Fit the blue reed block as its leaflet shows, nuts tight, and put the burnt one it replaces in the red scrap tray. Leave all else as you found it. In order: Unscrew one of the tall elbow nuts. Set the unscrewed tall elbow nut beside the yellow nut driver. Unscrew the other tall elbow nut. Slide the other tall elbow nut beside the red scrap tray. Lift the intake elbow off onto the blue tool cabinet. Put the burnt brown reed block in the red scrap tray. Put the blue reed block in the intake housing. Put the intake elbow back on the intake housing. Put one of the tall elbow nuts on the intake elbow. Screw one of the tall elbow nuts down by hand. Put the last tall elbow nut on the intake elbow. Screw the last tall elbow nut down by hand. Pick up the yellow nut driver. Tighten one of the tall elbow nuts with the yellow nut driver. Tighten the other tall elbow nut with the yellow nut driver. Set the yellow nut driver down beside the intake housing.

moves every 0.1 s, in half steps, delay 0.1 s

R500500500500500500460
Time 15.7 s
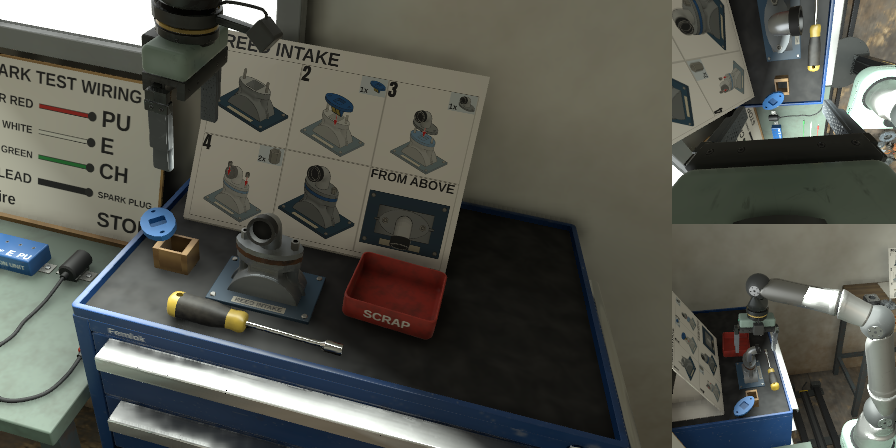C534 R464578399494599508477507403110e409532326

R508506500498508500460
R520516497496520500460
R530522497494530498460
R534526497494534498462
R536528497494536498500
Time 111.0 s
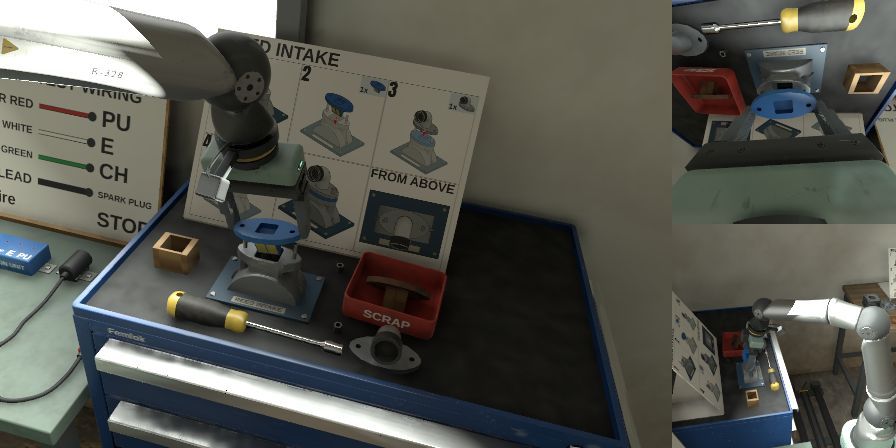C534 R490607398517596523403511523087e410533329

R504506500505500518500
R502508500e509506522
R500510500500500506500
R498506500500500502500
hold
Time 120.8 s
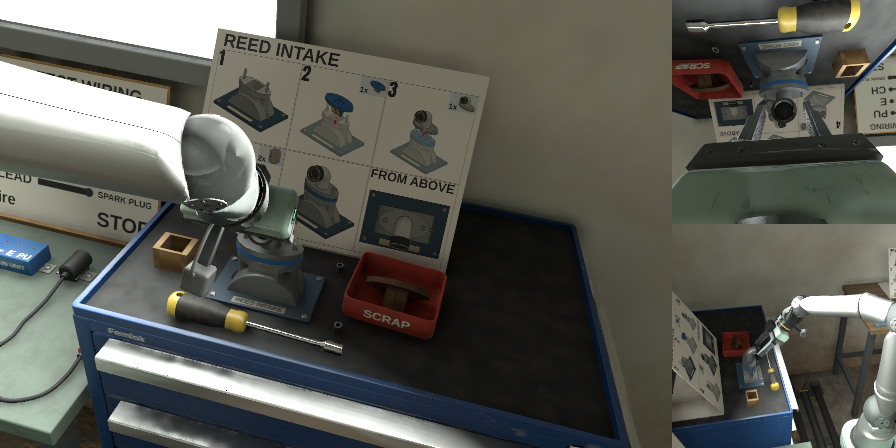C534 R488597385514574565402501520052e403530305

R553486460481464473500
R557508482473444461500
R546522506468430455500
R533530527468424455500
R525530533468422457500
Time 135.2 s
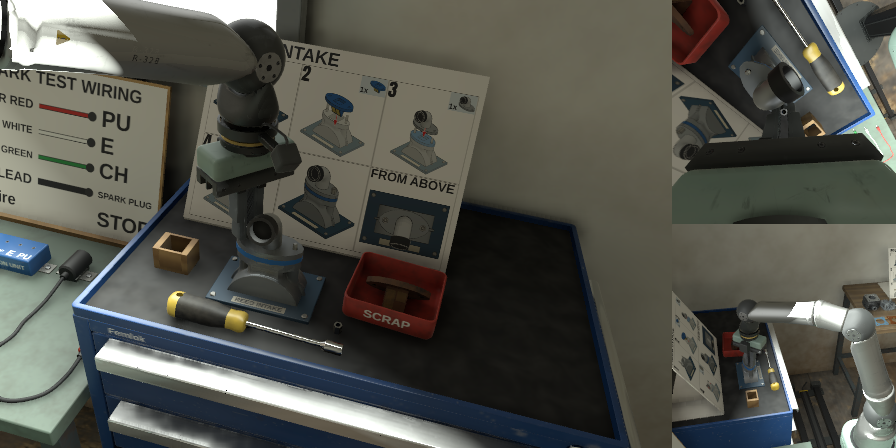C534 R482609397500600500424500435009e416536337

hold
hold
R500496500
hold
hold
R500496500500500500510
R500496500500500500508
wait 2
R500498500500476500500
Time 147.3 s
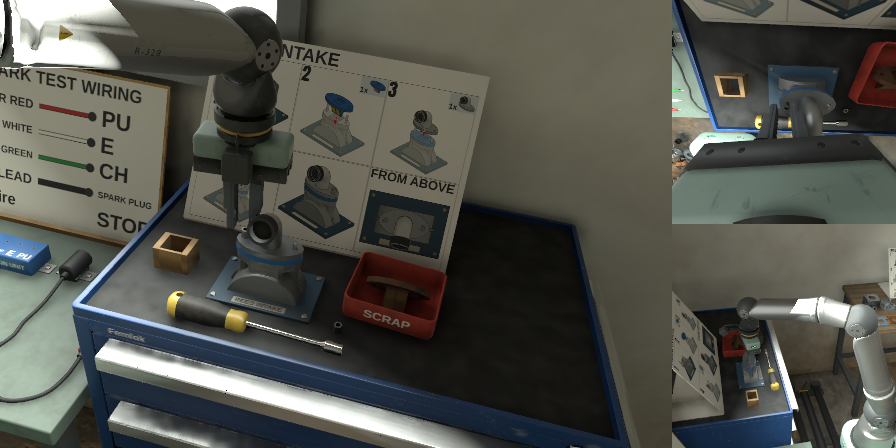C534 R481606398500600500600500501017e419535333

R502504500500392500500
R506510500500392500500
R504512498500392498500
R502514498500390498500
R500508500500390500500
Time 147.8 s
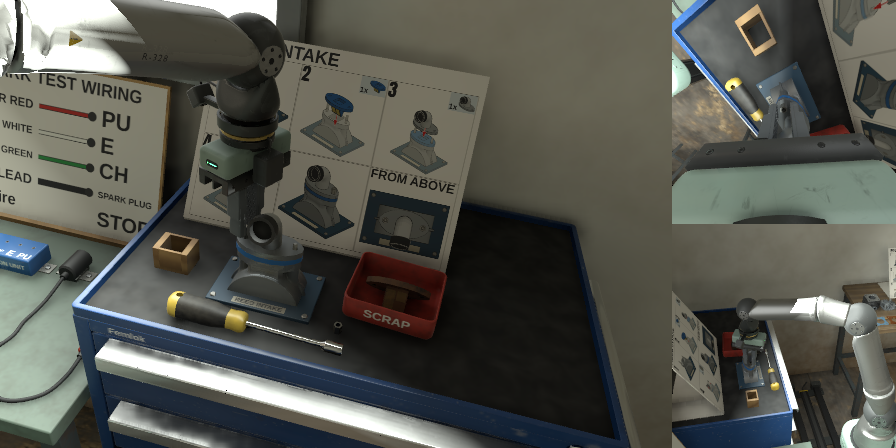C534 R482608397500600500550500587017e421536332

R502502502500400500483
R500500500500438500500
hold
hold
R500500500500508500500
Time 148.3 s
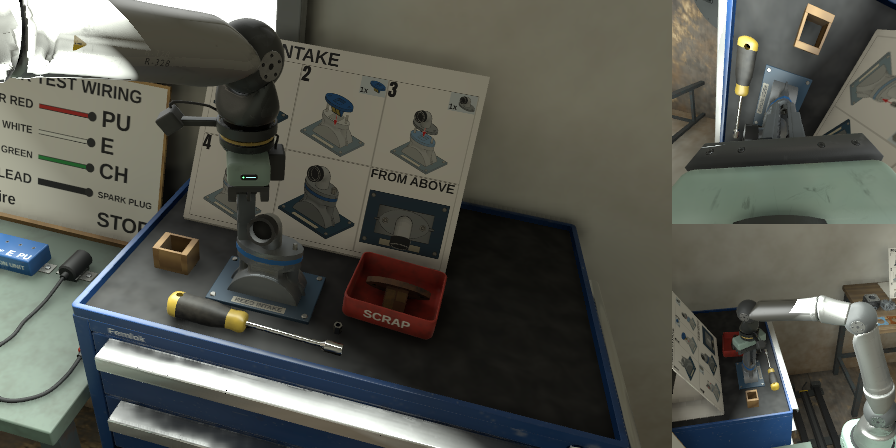C534 R482609397500600500482500598009e422536331

R500500500500546500500
R500500500500588500500
R500500500500606500500
R500500500500608500500
R500500500500608500500
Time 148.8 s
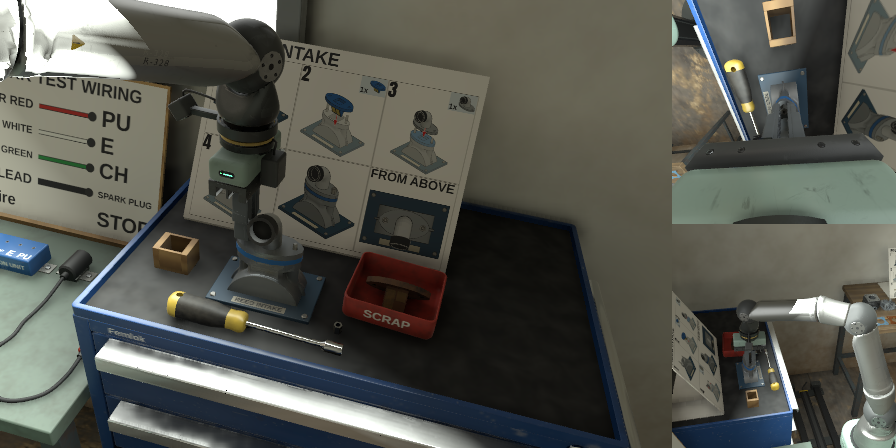C534 R482609397500600500537500593009e421536332

R500500500500608500500
R500500500500608500500
R500500500500610500500
R500500500500610500500
R500500500500608500500
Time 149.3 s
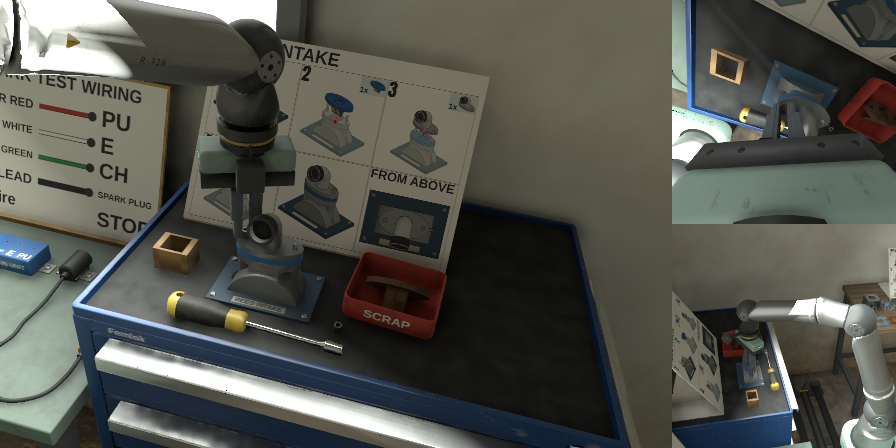C534 R482609397500600500600500504009e419536334

R500500500500608500500
R500500500500608500500
R500500500500608500500
R500500500500608500500
R500500500500610500500
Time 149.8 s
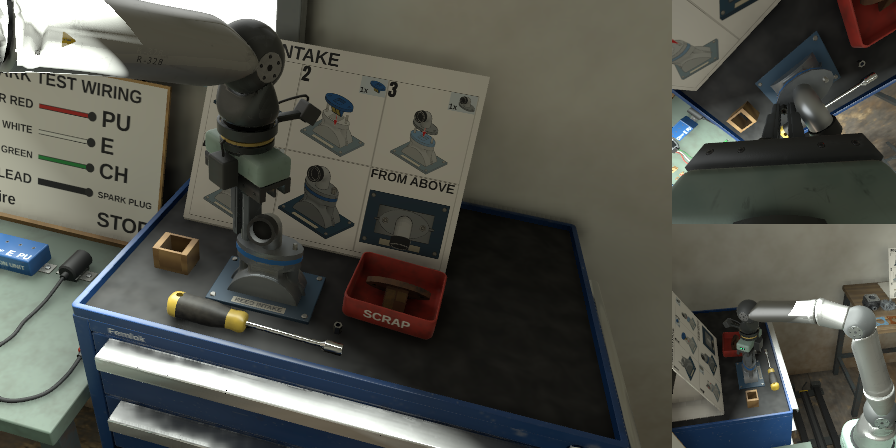C534 R482609397500600500562500422009e418536335

R500500500500610500500
R500500500500608500500
R500500500500608500500
R500500500500608500500
R500500500500602500500
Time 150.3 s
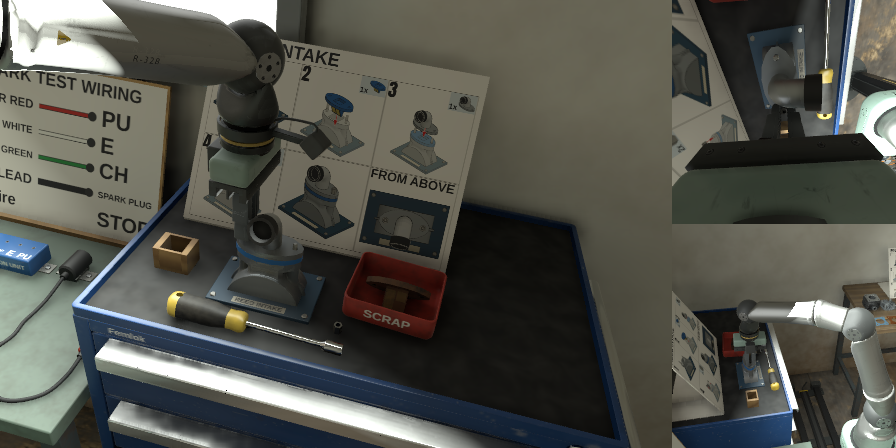C534 R482609397500600500454500411009e416536337

R500500500500562500500
R500500500500520500500
hold
hold
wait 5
R500502500500500500510
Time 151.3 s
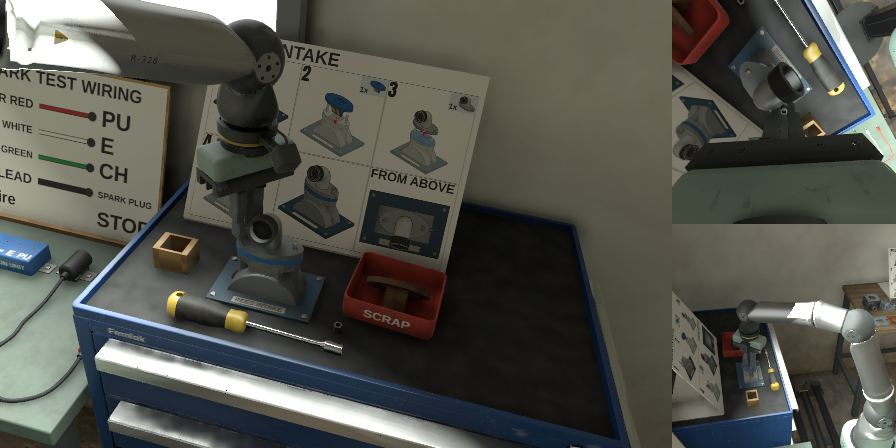C534 R482609397500600500424500435009e415536338

R500502500500500500508
hold
hold
R500496500500476500500
R498490502500432500500
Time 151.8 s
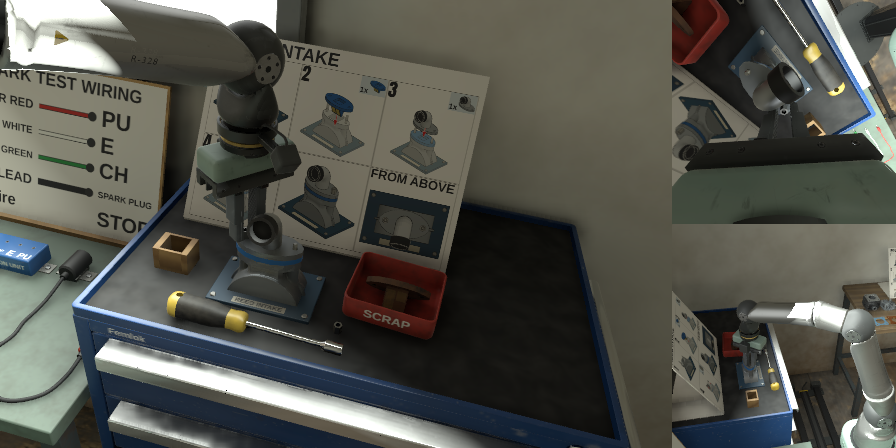C534 R482609397500600500426500433017e415536338

R498486502500400500500
R496488500500392500500
R496492500500392500500
R498496500500392500500
R500500500500392500500
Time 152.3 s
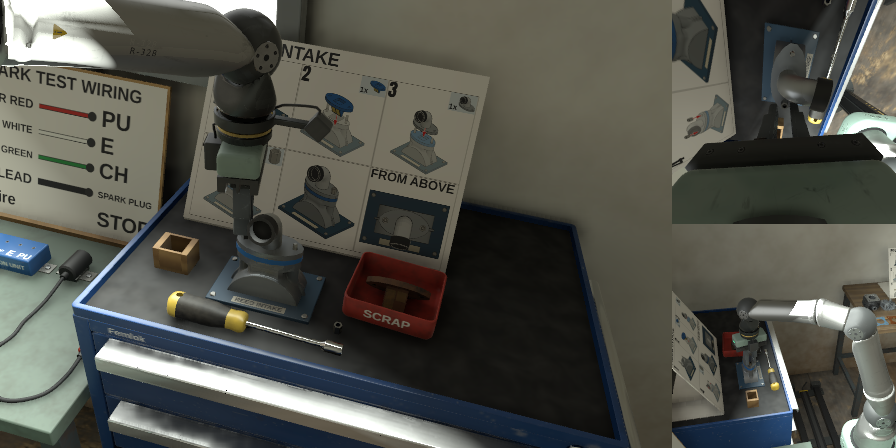C534 R481607398500600500511500401017e416536336

R500500500500390500500
R500500500500390500500
R500500500500392500500
R500500500500392500500
R500500500500392500500
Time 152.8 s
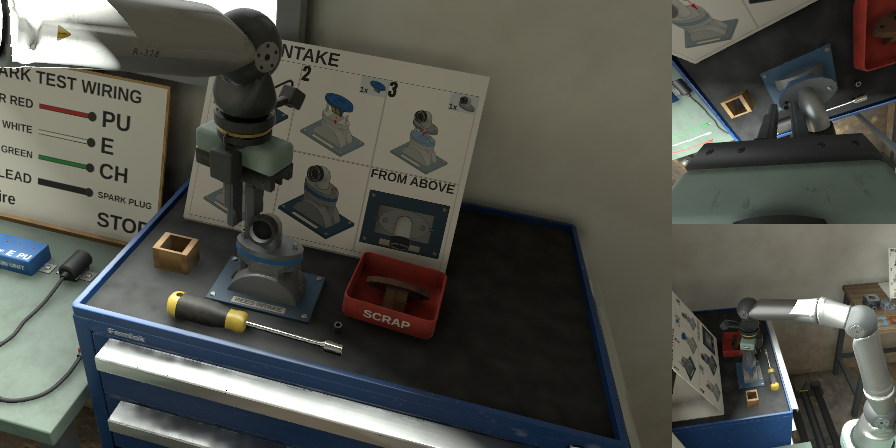C534 R481607398500600500592500460017e418536334

R500500500500392500500
R500500500500390500500
R502502500500390500500
R504506500500392500500
R504510498500392500500
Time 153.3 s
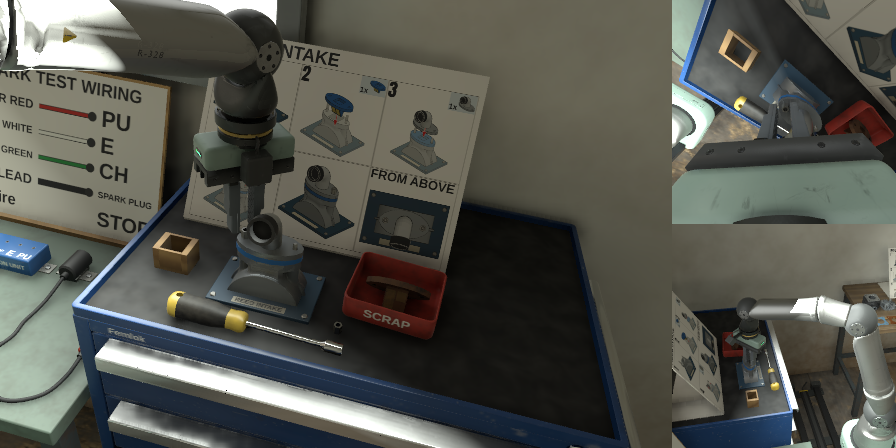C534 R481607398500600500574500567017e420536332

R502514498500392500500
R502512500500392500500
R502506500500390500500
R500500500502416500483
R500498500502462500500
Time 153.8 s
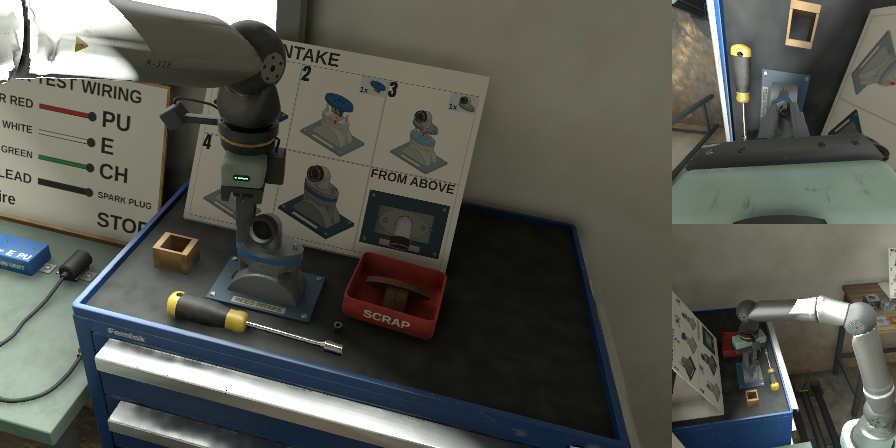C534 R482609397500600500491500600017e422536332

R500500500
R500500500500500498500
R500500500500526498500
R500500500500570500500
R500500500500598500500
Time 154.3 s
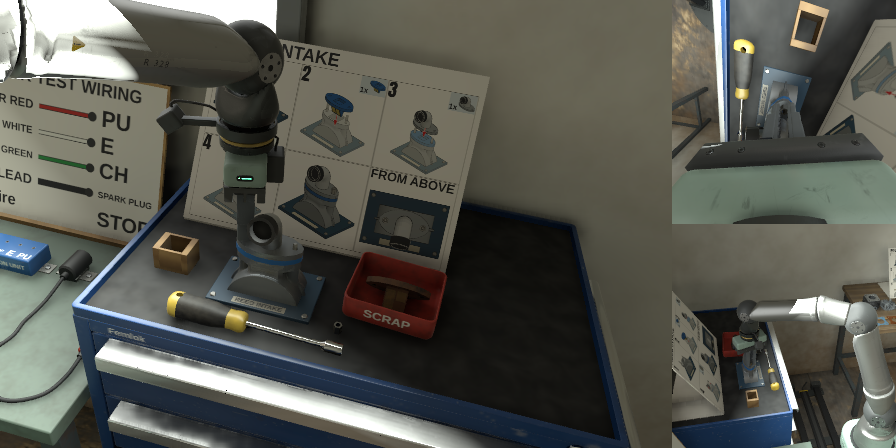C534 R482609397500600500507500600009e421536332

R500500500500606500500
R500500500500608500500
R500500500500608500500
R500500500500608500500
R500500500500608500500
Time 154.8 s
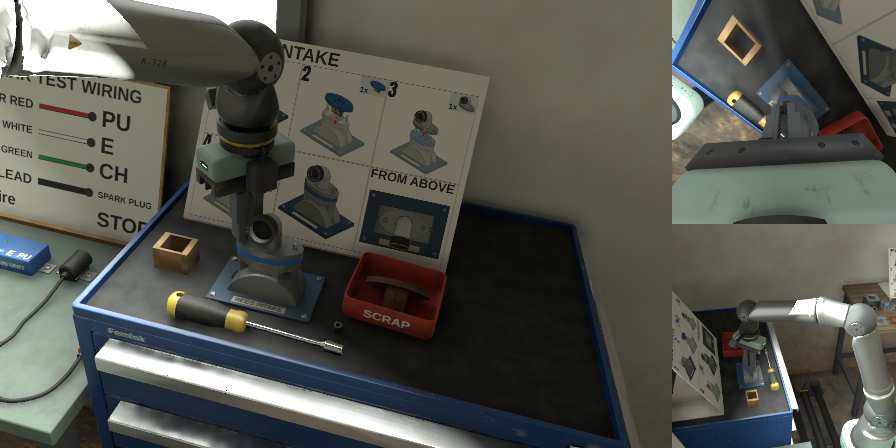C534 R482609397500600500584500554009e420536333

R500500500500610500500
R500500500500610500500
R500500500500608500500
R500500500500608500500
R500500500500608500500
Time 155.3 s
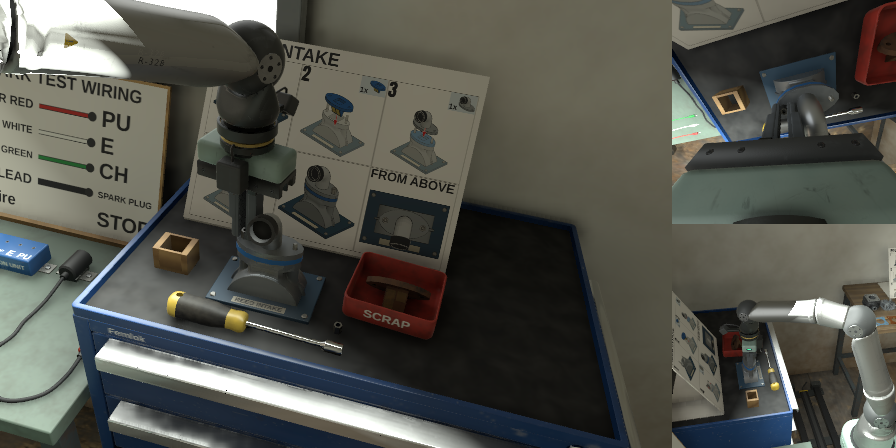C534 R482609397500600500584500445009e418536335

R500500500500608500500
R500500500500608500500
R500500500500608500500
R500500500500608500500
R500500500500608500500
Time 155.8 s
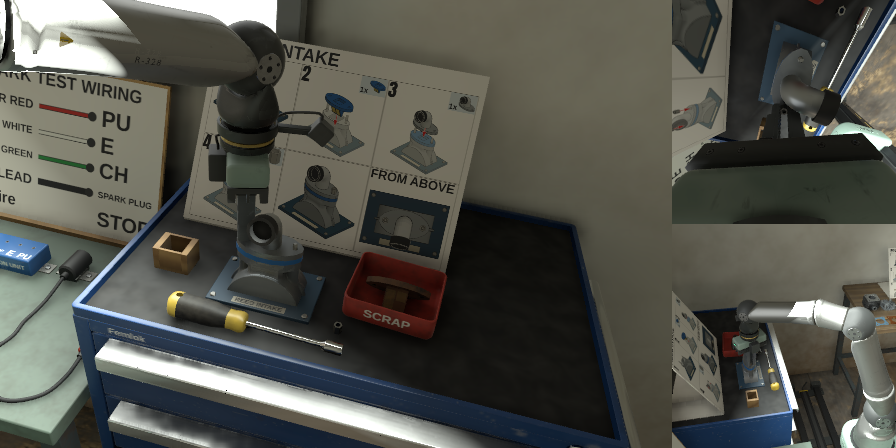C534 R482609397500600500505500400009e417536336

R500500500500608500500
R500500500500608500500
R500500500500608500500
R500500500500610500500
R500500500500586500500
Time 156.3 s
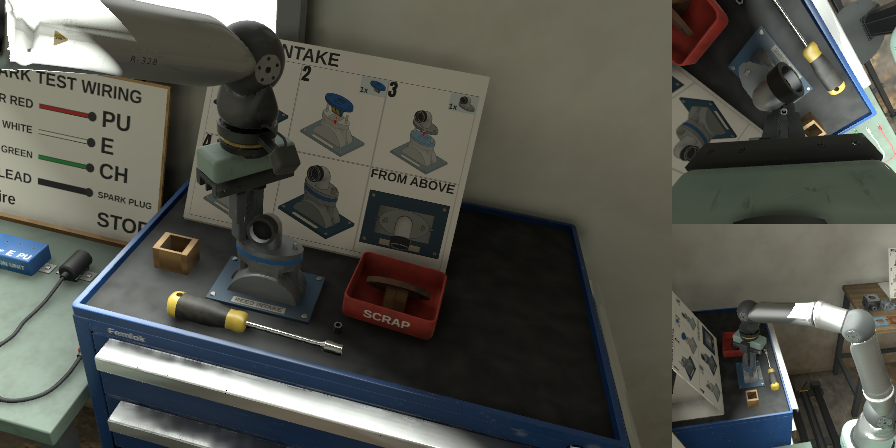C534 R482609397500600500417500444009e415536338

R500500500500540500500
hold
R500500500500502500500
hold
R500500500500502500510
R500500500500502500505
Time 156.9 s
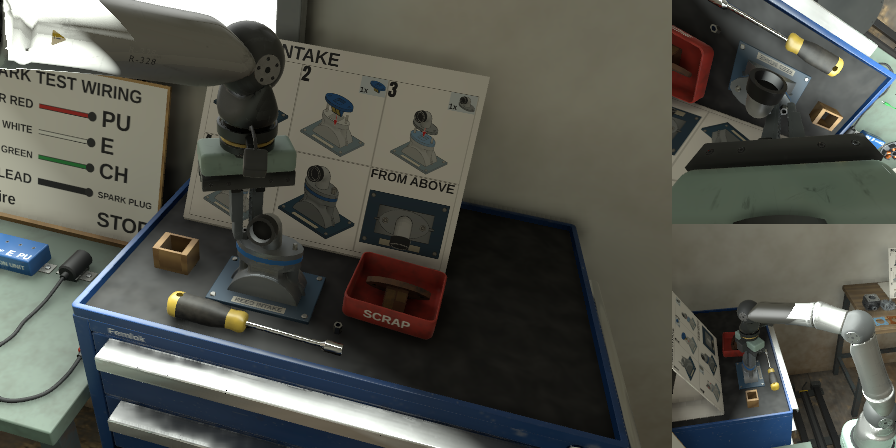C534 R482609397500600500405500469011e414536339

hold
hold
hold
hold
R492476502
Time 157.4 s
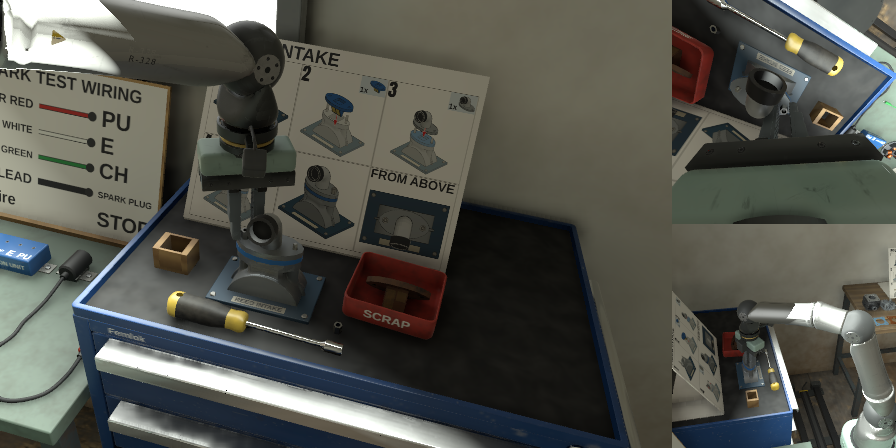C534 R482609397500600500405500470015e414536339

R490452508500498500503
R509450528500484500500
R538464547498466500500
R562490542498440500500
R573510523500416500500
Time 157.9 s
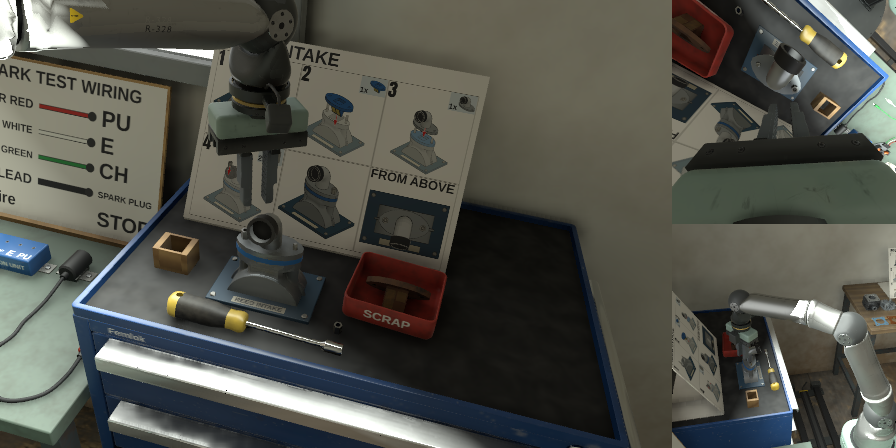C534 R486599404500600500412500453018e417538343

R576522503502404500500
R570528491502402500500
R561532476500402500500
R553534462500402500500
R542536442500402500500
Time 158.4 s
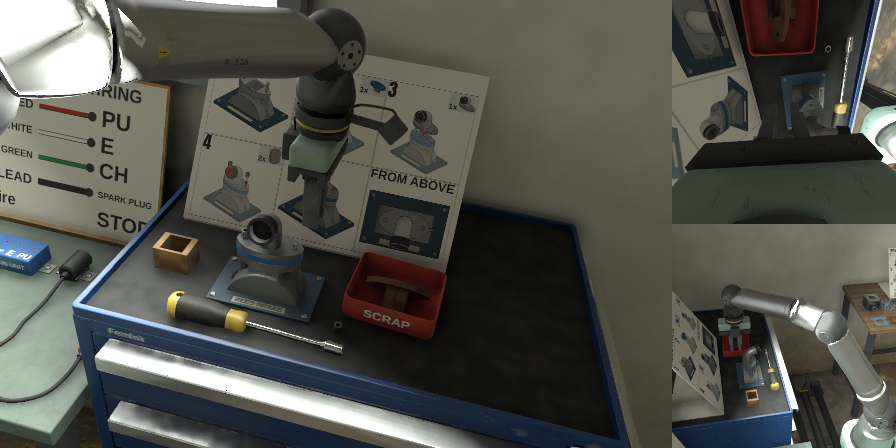C534 R505607402500600500484500401018e431545349

R533538427500402500500
R527538421500406498500
R523536421500412498500
R518528435500426500500
R512520454500446500500
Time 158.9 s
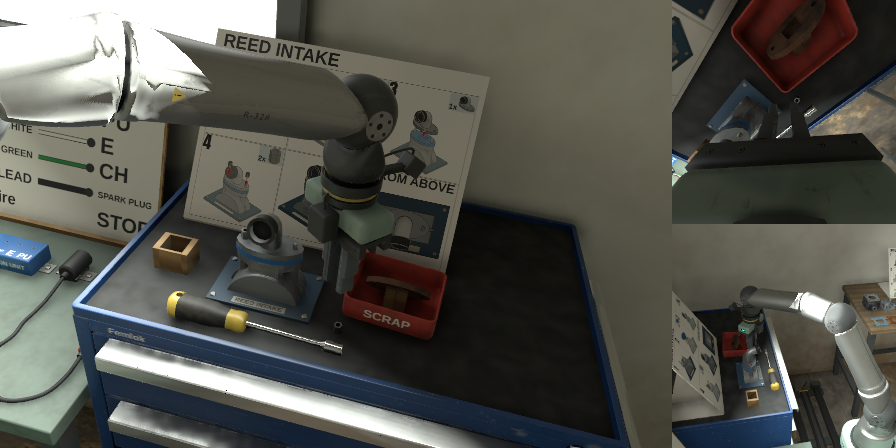C534 R513617382500600500566500425018e435543339

R505512476500472500500
R502502492
hold
R500500500
hold
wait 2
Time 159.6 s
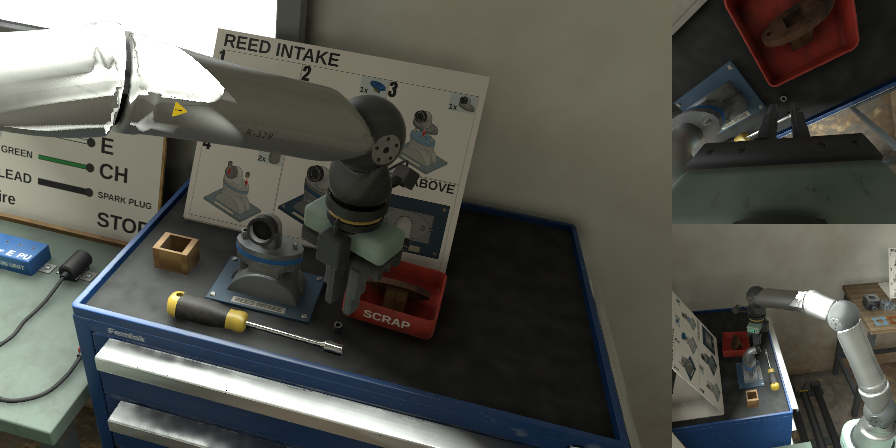C534 R515619378500600500578500438018e436542336

R500516500500502500500
R500534502
R498540502500504500500
R498534500
R500530500
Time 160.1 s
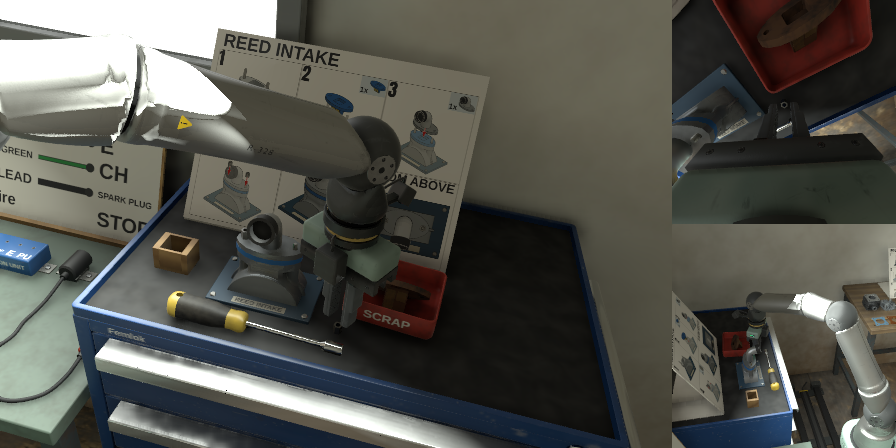C534 R514625378500600500577500436018e437543337

R500524500
R500514500
R500506500
R500502500
hold
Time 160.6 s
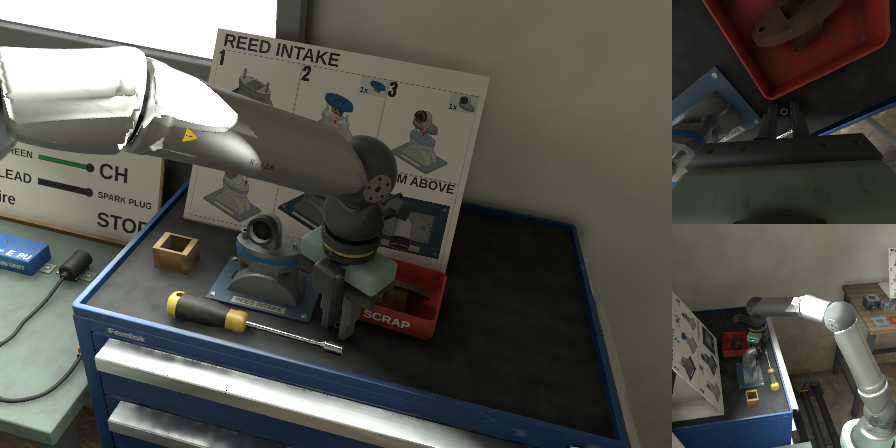C534 R514630378500600500577500436018e438544338

R500498500500500500482
hold
hold
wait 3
R500474500
R500448500500496500500
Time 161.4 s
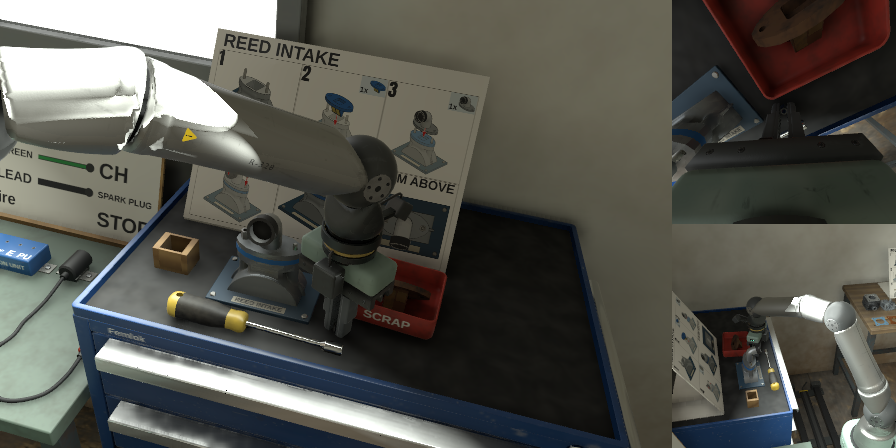C534 R514630378500600500577500436009e438543338

R494438504500472500500
R490442510500446500500
R487458515500424500500
R485476517498410500500
R485484519498404500500
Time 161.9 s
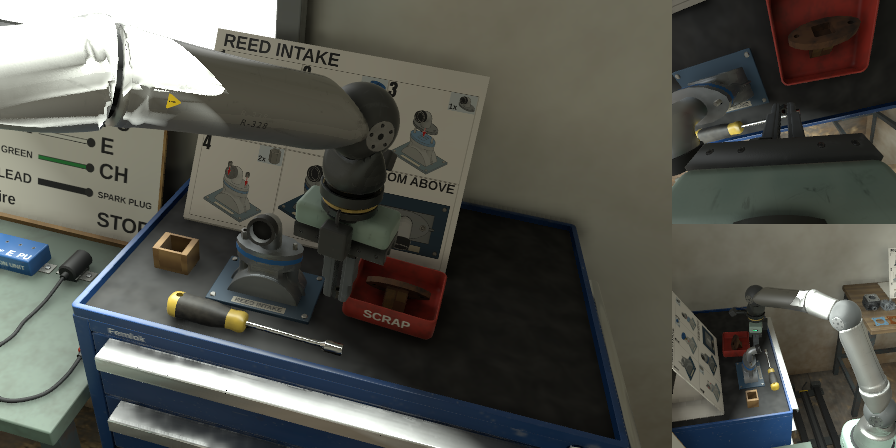C534 R512616380500600501595500469009e435541335

R483484519500404500500
R483484517500404500500
R483482517500404500500
R483482519500404500500
R483484517500402500500
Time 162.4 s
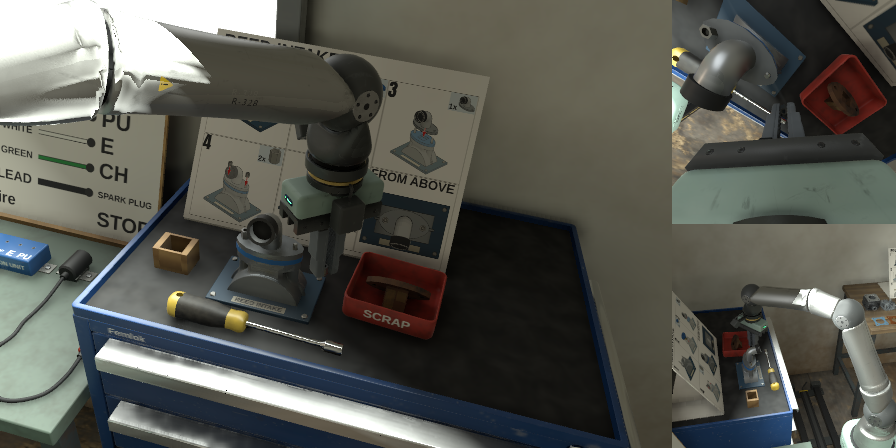C534 R508611385500600500582500558009e435540332

R483484519500402500500
R485484517500404500500
R483484519500404500500
R483484519500404502500
R483484517500408500500
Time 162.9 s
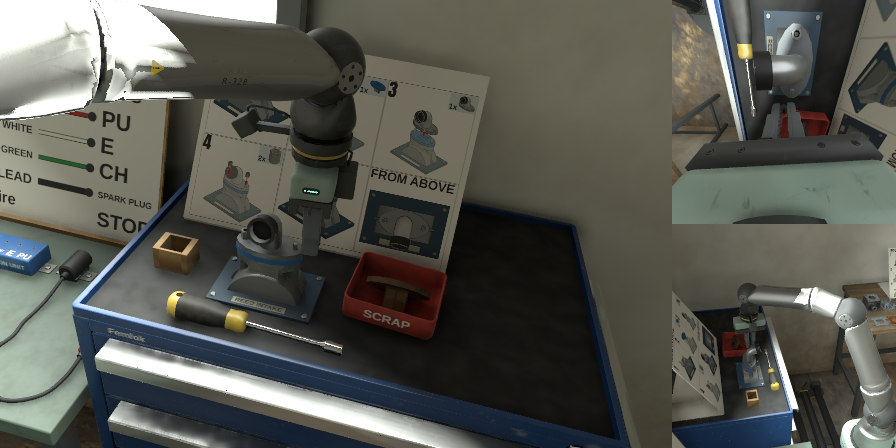C534 R503606390500600500502500600009e434540331

R487490515500416500500
R486502511500444500500
R488516506500474500500
R490514502500490500500
hold
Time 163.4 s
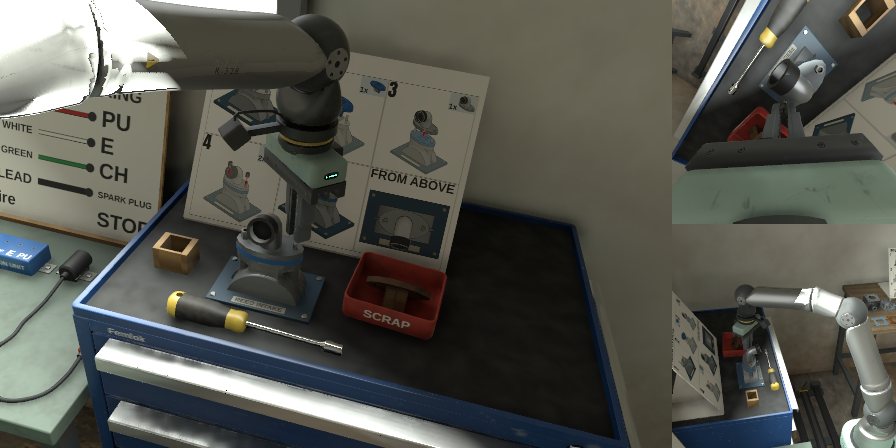C534 R499606393500600500443500582009e434540330

R500500500
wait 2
R502502500
R502506500
R502508500
R500508500
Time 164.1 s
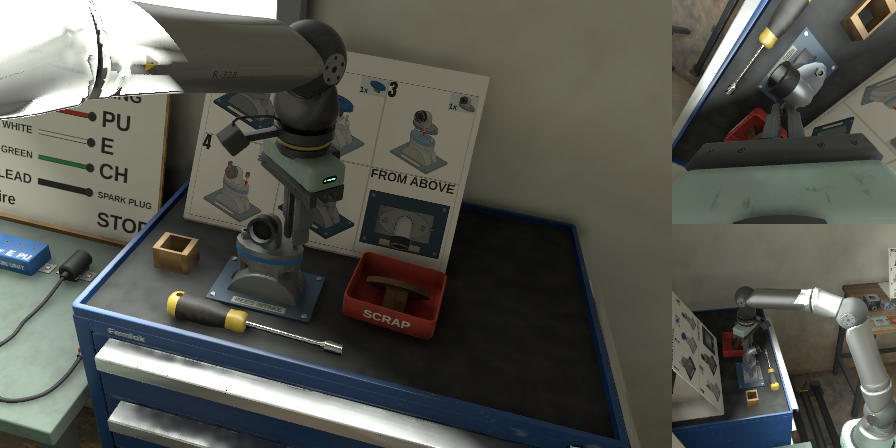C534 R498607394500600500442500581009e434540330

R500508500
R500506502
R500504500
hold
hold
R500502500500544500500
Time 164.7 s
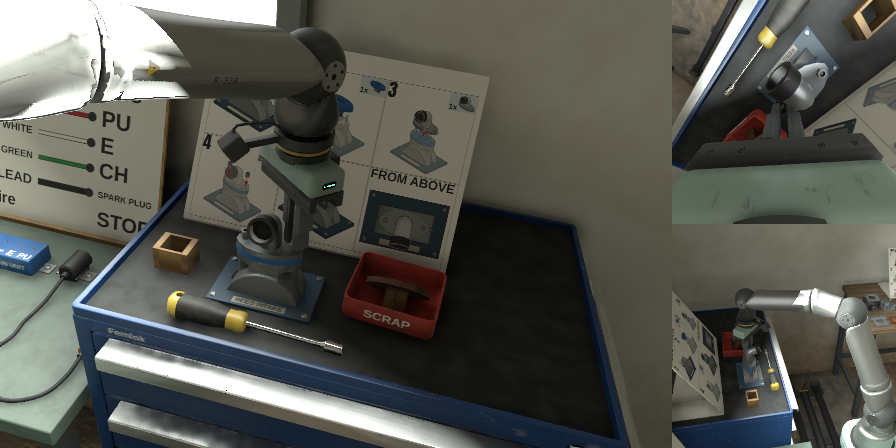C534 R499608394500600500442500581009e435540330

R500502500500588500500
R498502500500602500500
R498502500500602500500
R498502500500604500500
R498500500500604500500
